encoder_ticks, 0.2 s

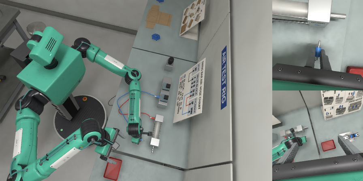R joints 111 44 -74 98 85 -96 46, 640 -229 1322, 53 7 -85, 13 -99 0, 110. L joints 77 5 -84 70 61 -86 73, 702 -47 922, 27 5 -96, 16 -99 -1, 14. Torso joints 654. Base. Camera 720 -339 2177, -16 44 -89, 88 46 7
3310,2553,1204,3159,3020,957,2567,110,2929,2108,1093,2841,2744,1070,2881,14,654,0,0,2048

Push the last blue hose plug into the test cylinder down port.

3309,2553,1204,3161,3020,958,2568,110,2920,2087,1090,2784,2731,1083,2903,0,655,0,0,2048
